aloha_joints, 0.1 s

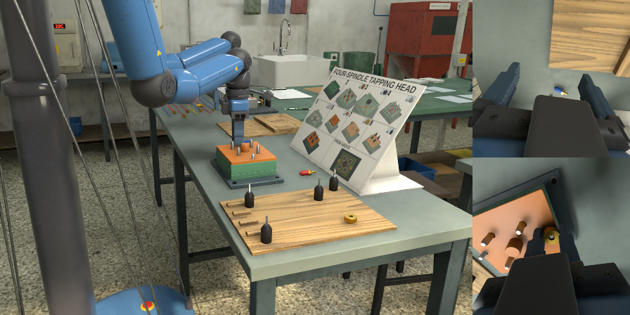R joints -42 8 92 0 -101 -133, 386 57 81, 0 0 -100, 9 100 0, 25. L joints 22 5 103 0 -108 67, 431 361 115, 0 0 -100, 100 -2 0, 94. Torso joints 770. Base. Camera 126 -1031 415, 22 92 -33, 97 -23 0
[0.391, 0.084, 1.802, -0.002, -1.888, 1.161, 1.00, -0.729, 0.148, 1.613, 0.000, -1.757, -2.326, 0.27, 0.770, 0.000, 0.000, 0.000]

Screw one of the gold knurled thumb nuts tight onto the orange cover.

[0.391, 0.084, 1.802, -0.002, -1.888, 1.161, 1.00, -0.730, 0.149, 1.612, -0.002, -1.757, -1.854, 0.00, 0.770, 0.000, 0.000, 0.000]
